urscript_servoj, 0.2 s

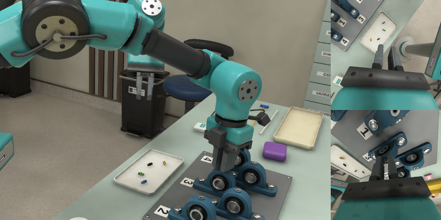R joints -20 59 65 -20 65 -14, 759 -35 89, -1 0 -100, 70 -71 -1, 13. L joints -10 25 106 25 46 -92, 556 123 182, 5 -63 -78, -100 -9 1, 16. Camera 631 -807 521, -2 93 -38, 100 5 7
servoj([-0.3550, 1.0313, 1.1352, -0.3557, 1.1364, -0.2443]) # right
rq_move(220) # right
servoj([-0.1766, 0.4426, 1.8429, 0.4430, 0.7970, -1.6105]) # left
rq_move(213) # left

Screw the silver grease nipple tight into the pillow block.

servoj([-0.3553, 1.0303, 1.1377, -0.3571, 1.1336, -0.6961]) # right
